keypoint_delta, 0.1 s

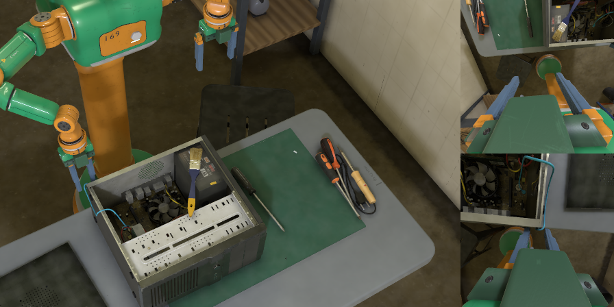R -295 1549 988, 11 98 -17, -87 1 -50, 30. L 34 1285 1204, 0 100 0, -86 0 -51, 80. Camera 1690, 5 81 58, 100 -6 0

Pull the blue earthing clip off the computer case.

R502501496500499499500499499 L500500500500500500500500500
